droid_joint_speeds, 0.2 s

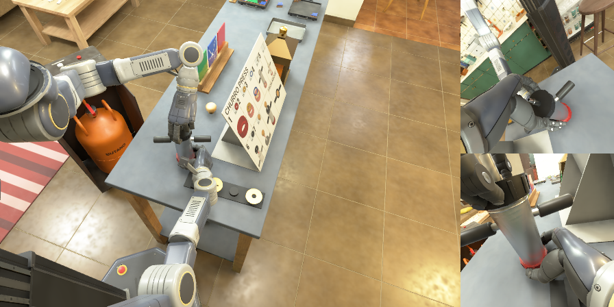R joints -39 40 -38 27 106 -24 -30, 351 341 19, -48 61 -63, 76 64 4, 59, tips 16 12 124, 23 87 128, 6 85 125, -10 43 56, -22 42 51. L joints -104 -60 101 84 93 -112 -110, 347 345 175, -1 0 -100, 52 85 -1, 60, tips 15 -7 125, 24 -82 126, 6 -81 125, -10 -42 56, -22 -42 51. Torso joints 713. Base. Camera 309 -202 874, 19 50 -84, 95 -31 3

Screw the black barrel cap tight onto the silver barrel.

[0.00, 0.00, 0.00, 0.00, 0.00, 0.00, 0.00, 0.54, 0.000, 0.000, 0.000, 0.000, 0.000, 0.000, 0.000, 0.000, 0.000, 0.000, 0.000, 0.000, 0.000, 0.000, 0.000, 0.03, 0.01, 0.00, 0.04, -0.02, 0.02, 0.05, 0.52, -0.004, 0.090, 0.008, 0.004, -0.047, 0.006, 0.000, -0.049, 0.010, 0.000, 0.000, 0.000, 0.000, 0.000, 0.000, 0.000, 0.000, 0.000, 0.00]
